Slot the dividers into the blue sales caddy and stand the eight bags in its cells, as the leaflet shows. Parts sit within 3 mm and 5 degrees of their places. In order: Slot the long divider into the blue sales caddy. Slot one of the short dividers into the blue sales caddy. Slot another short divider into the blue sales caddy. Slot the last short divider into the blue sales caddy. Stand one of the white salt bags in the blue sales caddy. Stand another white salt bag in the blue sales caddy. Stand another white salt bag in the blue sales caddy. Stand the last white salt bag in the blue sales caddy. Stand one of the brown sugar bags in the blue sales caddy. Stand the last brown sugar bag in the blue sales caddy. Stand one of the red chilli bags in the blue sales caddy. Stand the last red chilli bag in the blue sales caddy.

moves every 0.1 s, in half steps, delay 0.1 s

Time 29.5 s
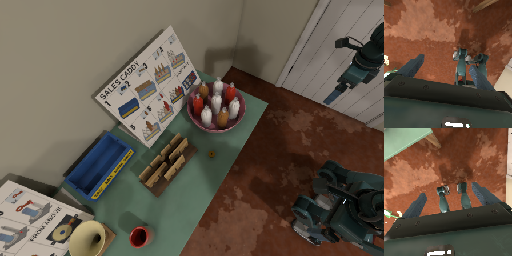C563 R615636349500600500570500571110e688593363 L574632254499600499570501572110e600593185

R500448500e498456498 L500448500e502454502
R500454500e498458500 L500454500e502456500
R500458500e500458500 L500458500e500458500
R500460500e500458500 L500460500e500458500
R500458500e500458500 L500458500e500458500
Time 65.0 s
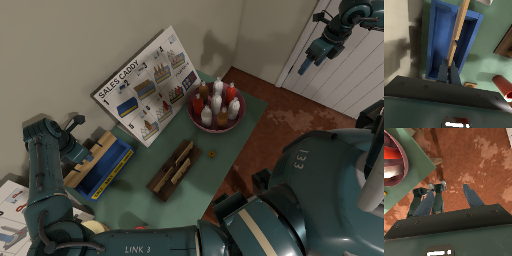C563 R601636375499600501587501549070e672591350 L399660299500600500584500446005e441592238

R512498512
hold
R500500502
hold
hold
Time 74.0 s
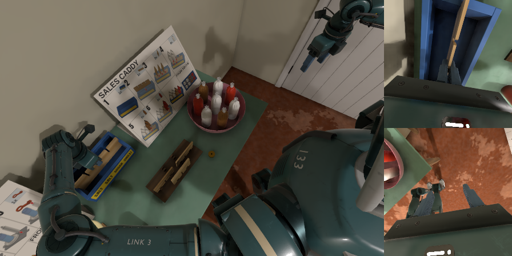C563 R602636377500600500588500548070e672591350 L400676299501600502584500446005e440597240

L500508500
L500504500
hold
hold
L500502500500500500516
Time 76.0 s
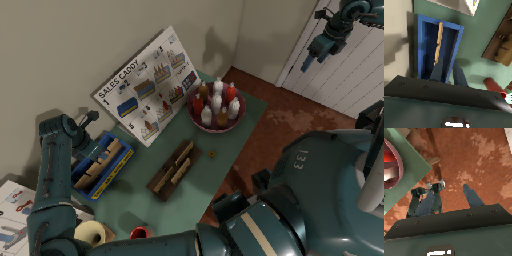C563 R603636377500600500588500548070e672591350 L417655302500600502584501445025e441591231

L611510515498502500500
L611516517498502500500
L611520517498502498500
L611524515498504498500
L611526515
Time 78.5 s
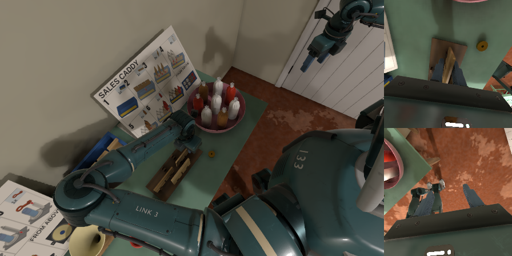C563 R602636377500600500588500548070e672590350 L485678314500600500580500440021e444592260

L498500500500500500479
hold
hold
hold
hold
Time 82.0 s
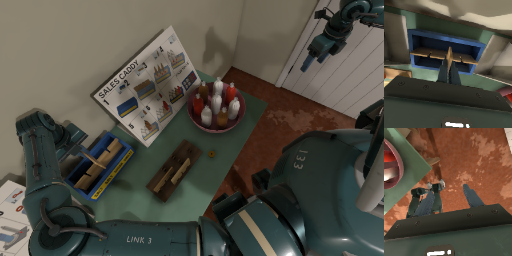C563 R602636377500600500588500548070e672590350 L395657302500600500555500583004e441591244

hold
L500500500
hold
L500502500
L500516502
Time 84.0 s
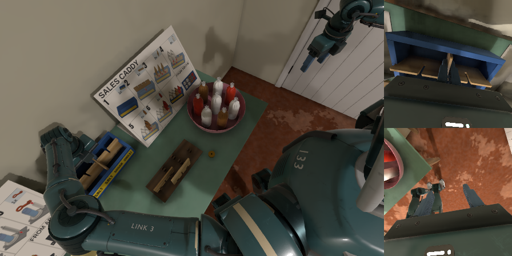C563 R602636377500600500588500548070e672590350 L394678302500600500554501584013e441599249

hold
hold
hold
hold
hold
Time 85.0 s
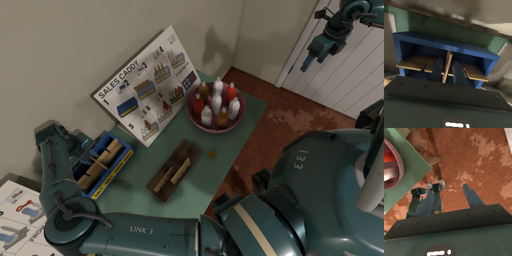C563 R602636377500600500588500548070e672590350 L394669302500600500559500581025e441596247

L509434498500538500500
L517458497500538500500
L537482497500538500500e499486473
L558498495500538500500e499490461
L577504492500538500500e501494451
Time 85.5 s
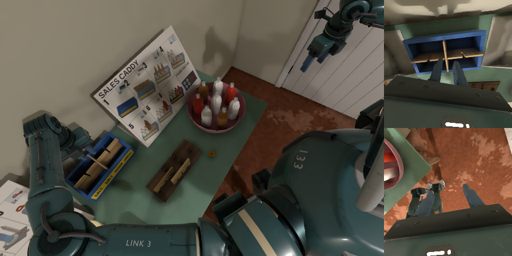C563 R602636377500600500588500548070e672590350 L404660302500600500585500553025e441591239

L587506492500538500500
L593510493500538500500
L595510494498538500500
L593510491498538500500
L593510491500538500500
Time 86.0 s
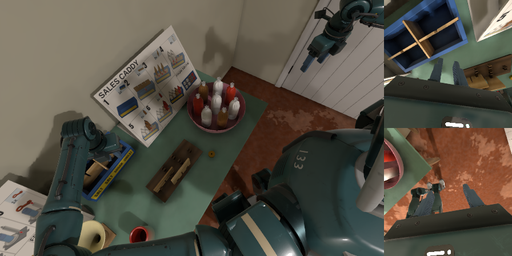C563 R602636377500600500588500548070e672590350 L426661300499600500597501523025e441592228

L593510491500538498500
L593510493498538498500
L593512493498538500500e500496500
L593512491500538500500e500496502
L593510491500538498500e500496512
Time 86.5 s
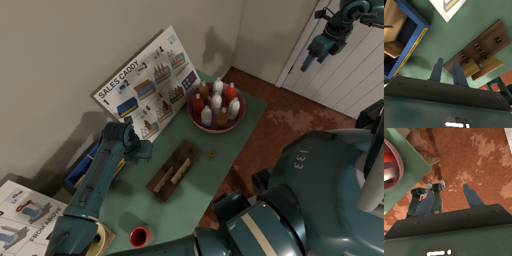C563 R602636377500600500588500548070e672590350 L454664298499600500599501485025e442593226

L593510491500538498500
L593510493500538500500
L591510495500538500500
L581508493498538500500
L568506495498538500500
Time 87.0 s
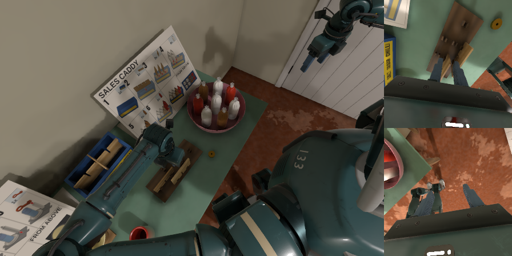C563 R603636377500600500588500548070e672590350 L475666297499600500589501454025e441592234

L550506495500530498500
L531504498500520498500e501492518
L515502499500512500500
L504500501500504500500
L500500500
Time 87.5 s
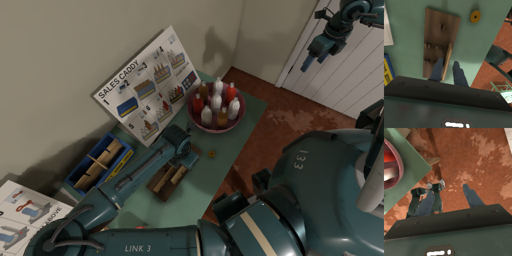C563 R603636377500600500588500548070e672590350 L483667297500600500580500440025e441590239

hold
L500502500
L500512500
L500524500
L500538500
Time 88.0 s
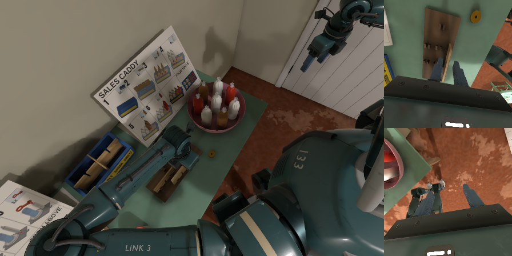C563 R602636377500600500588500548070e672590350 L483670297500600500580500440025e441591239

L500546500500500500495
L500540500
L500526500
hold
hold
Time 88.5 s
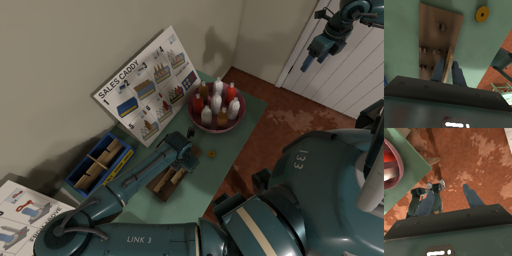C563 R602636377500600500588500548070e672590350 L483678297500600500580500440020e441594242

hold
L500500500500500500480
hold
hold
hold
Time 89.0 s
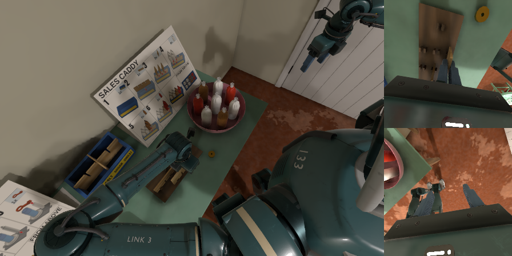C563 R602636377500600500588500548070e672590350 L483678297500600500580500440004e441594242

hold
hold
hold
hold
L500478500
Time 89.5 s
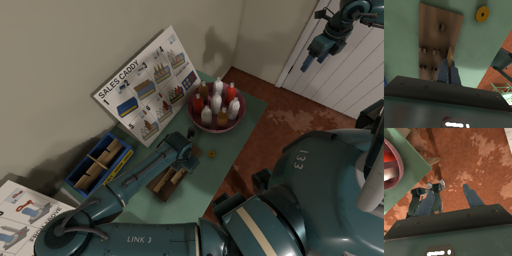C563 R602636377500600500588500548070e672590350 L483678297500600500580500440004e441594242

L500454500
L498426500500498500500e504470480
L494410497500494500500
L482422499500482500500
L466448498498470500500
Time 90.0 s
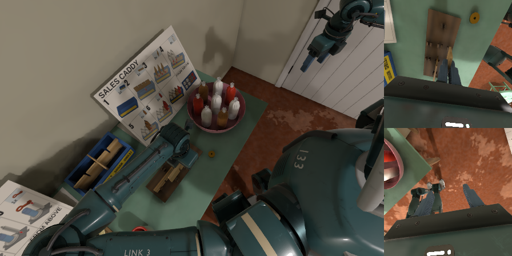C563 R603636377500600500588500548070e672590350 L481660297500600501584500445004e441589235

L443474497498462500500
L427490496500460500500
L418500494500462500500
L413500496500462500500
L413500496500462502500
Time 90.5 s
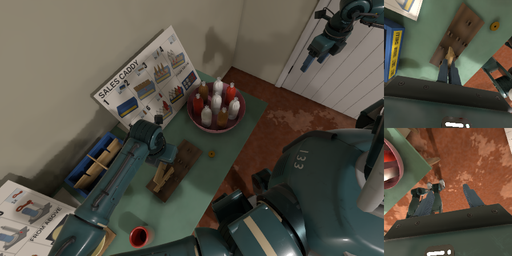C563 R602636377500600500588500548070e672590350 L462657295501600500597499477004e442592224

L413500496500462502500
L415500496500462500500
L413498496500462500500
L413498498502462502500e503494494
L413500498502462502500e500496498
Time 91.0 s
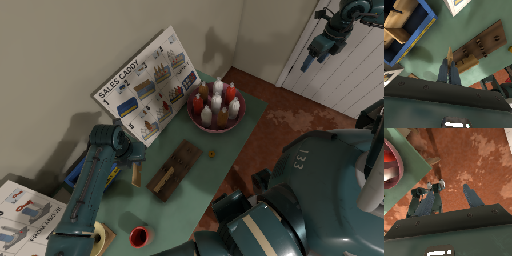C563 R602636377500600500588500548070e672590350 L439657294500600500599500512004e443594220

L415498498500462500500e499498506
L416500494498462500500e498494510
L415500496500462500500
L415498498502462502500
L413500498500462502500
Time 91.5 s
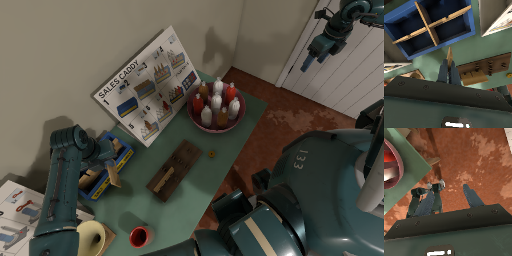C563 R602636377500600500588500548070e672590350 L416657292501600500589499546004e442592223

L413500496500462500500
L415500496500462500500
L417500496502462502500
L425500498500462502500
L437500498500462500500
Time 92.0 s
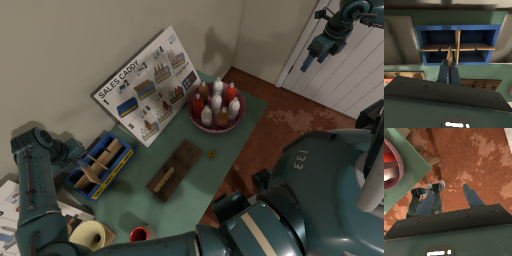C563 R602636377500600500588500548070e672590350 L394657290500600500567500574004e441592233

L455500500500470500500
L471500501500480500500
L485498501500490502500
L496498501
hold
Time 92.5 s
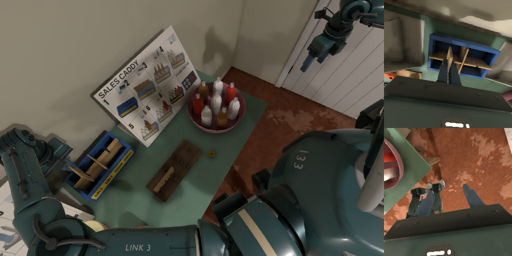C563 R602636377500600500588500548070e672590350 L387656290500600500554500584004e441592239

hold
L498518500
L498534500500498500500e499508506
L498542500e498508510
L500540500
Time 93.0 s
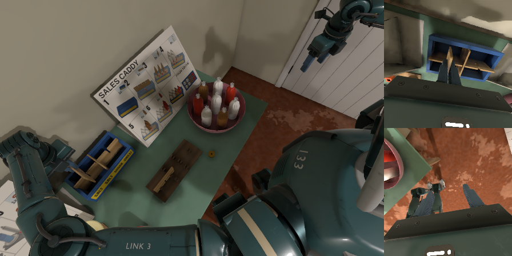C563 R602636377500600500588500548070e672590350 L387662290500600499554501584004e441593240

L500538500
L500538500
L500546502
L502552502
L500544500
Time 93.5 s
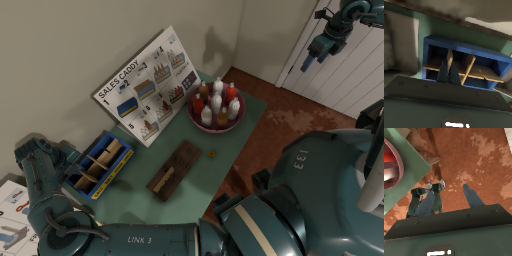C563 R602636377500600500588500548070e672590350 L387674290500600499554501584004e440598242

L500528500
L500514500
hold
hold
hold
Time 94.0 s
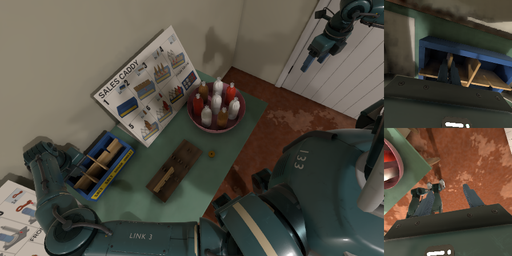C563 R603636377499600500588500548070e672590350 L387677290500600499554501584004e440600243

L500500500
hold
hold
hold
L500502500500500500521
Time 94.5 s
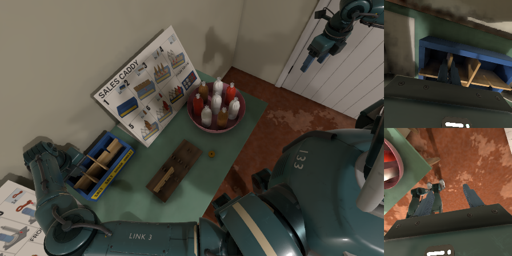C563 R603636377500600500588500548070e672590350 L387677290500600500554501584004e440600243

hold
hold
hold
hold
hold
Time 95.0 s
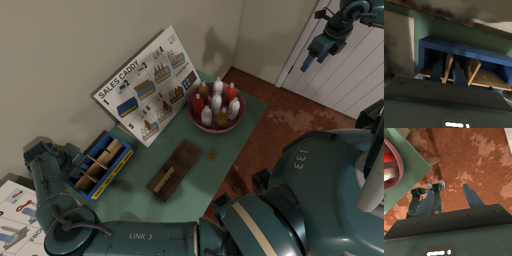C563 R602636377500600500588500548070e672590350 L387677290500600499554501584025e440600243

hold
hold
L500478500
L500454500500502498500
L502432500502514500500
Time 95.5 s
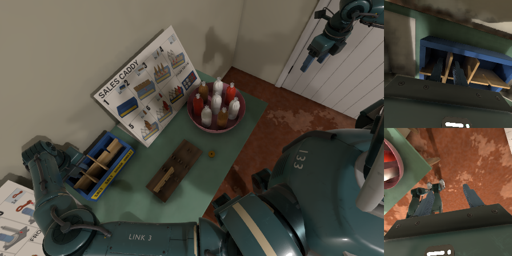C563 R602636377500600500588500548070e672590350 L387673290500600500554500584025e440598242

L504426499500526500500
L517442497500534500500
L531470498500538500500
L549490497500540500500
L567500499500540500500e505494450
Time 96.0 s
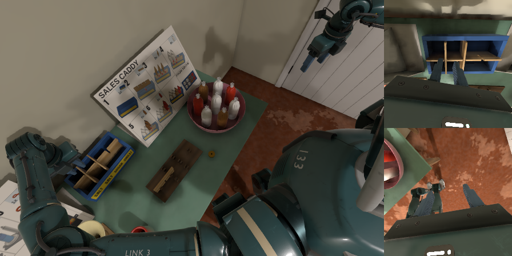C563 R602636377500600500588500548070e672590350 L393661290500600500577500564025e441594233

L576504496500538500500
L580506497498538500500
L580506497498540500500
L580508497500540500500
L580508497500538500500
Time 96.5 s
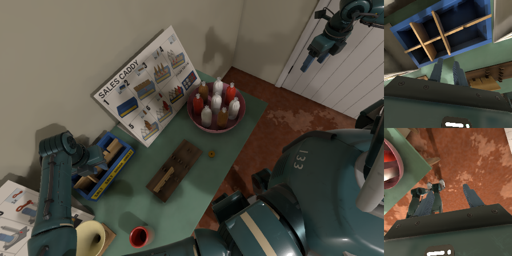C563 R602636377500600500588500548070e672590350 L416663290499600500596501529025e443595222

L578506497500538500500
L580506499500540498500
L580508497500540498500
L580508497498538500500
L578508497498538500500
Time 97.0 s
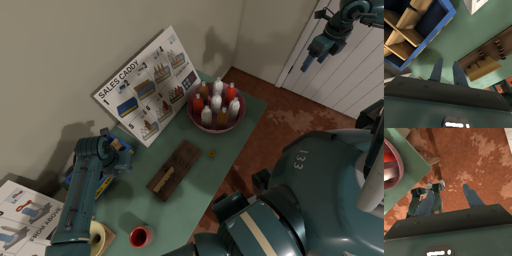C563 R602636377500600500588500548070e672590350 L436664290499600500600501497025e444597216

L580508499500538500500
L580508499500540498500e502494502
L580508497500540498500
L578506499500540500500
L570508497498538500500
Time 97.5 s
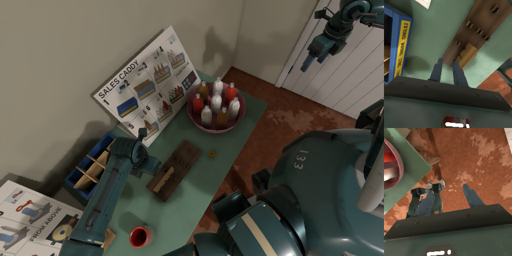C563 R602636377500600500588500548070e672590350 L457666290500600500592501461025e444597217

L557506499498536500500
L541504500500530500500
L527502499500522498500
L515502499500512498500
hold
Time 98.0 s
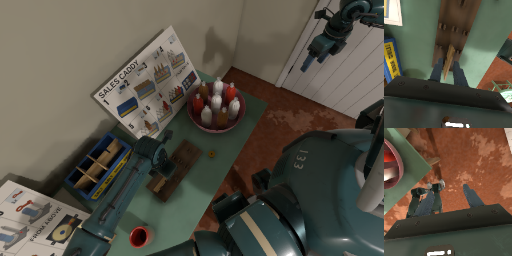C563 R602636377500600500588500548070e672590350 L467667289500600500580500441025e443596220

hold
hold
L498512500
L498524500
L498538500
